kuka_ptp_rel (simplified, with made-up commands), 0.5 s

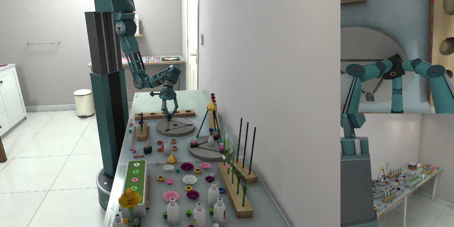R joints 3 11 106 -42 -109 -110, 431 -86 64, 1 2 -100, 1 100 2, 21, tips 0 -19 152, 16 9 152, -17 10 154. Torso joints 700. Base. Camera 1216 -1281 620, -51 78 -36, 85 53 -3

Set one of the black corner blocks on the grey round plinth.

PTP_REL {A1 1.97, A2 -1.42, A3 -0.16, A4 3.74, A5 2.75, A6 1.56}
GRIP(6.6)
